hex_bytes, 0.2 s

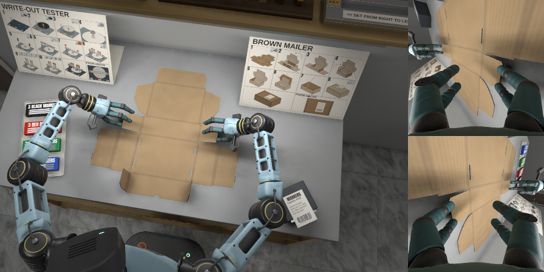R 10 1276 472, -76 64 13, -63 -77 11, 65, tips 18 -44 131, 19 37 131, -19 37 131, -19 -44 131. L -328 1276 530, 76 63 -13, -63 77 10, 64, tips 18 44 131, 19 -36 131, -19 -36 131, -19 44 131. Base. Camera 2165, -2 94 33, 100 2 0

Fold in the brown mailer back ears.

8038FA82380080080085D80080F7F68008008008008008008008127F37FD6FE81F80080080085C80D7D97FD8008008008008008008007D97FE800800800
